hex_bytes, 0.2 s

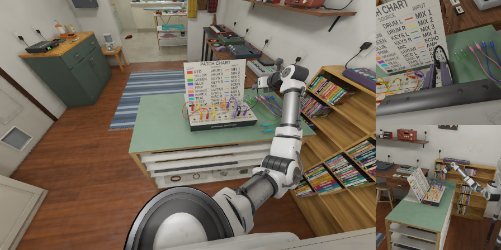R 379 377 622, -10 66 74, 99 1 13, 12. Base. Camera 1358, 0 75 66, 100 0 0

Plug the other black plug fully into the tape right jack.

6C18049A580780C7F9FFF800800800
